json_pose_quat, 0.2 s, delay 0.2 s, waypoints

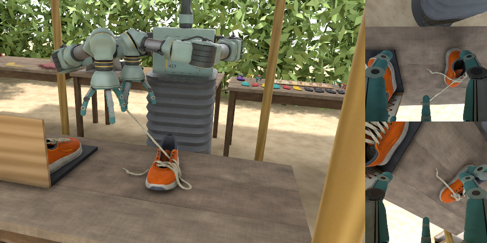R 504 -206 223, 1 2 -100, -7 100 2, 142, tips 0 -82 146, 70 40 147, -71 41 147. L 335 -161 222, 1 2 -100, -41 91 2, 142, tips 0 83 146, 71 -41 146, -70 -40 147. Base. Camera 1448 172 535, -94 -11 -32, -13 99 5
{"right": {"position": [0.504, -0.206, 0.223], "rotation": [0.007, -0.035, 0.999, 0.010], "gripper": 0.142, "thumb": [0.000, -0.082, 0.146], "index": [0.070, 0.040, 0.147], "middle": [-0.071, 0.041, 0.147]}, "left": {"position": [0.335, -0.161, 0.222], "rotation": [0.008, -0.212, 0.977, 0.010], "gripper": 0.142, "thumb": [0.000, 0.083, 0.146], "index": [0.071, -0.041, 0.146], "middle": [-0.070, -0.040, 0.147]}, "base": [0.000, 0.000, 0.000]}

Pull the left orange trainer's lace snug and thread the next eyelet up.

{"right": {"position": [0.490, -0.248, 0.193], "rotation": [0.000, -0.012, 1.000, 0.001], "thumb": [0.000, -0.083, 0.146], "index": [0.089, 0.047, 0.137]}, "left": {"position": [0.329, -0.192, 0.192], "rotation": [0.007, -0.186, 0.982, -0.001], "middle": [-0.087, -0.051, 0.136]}}
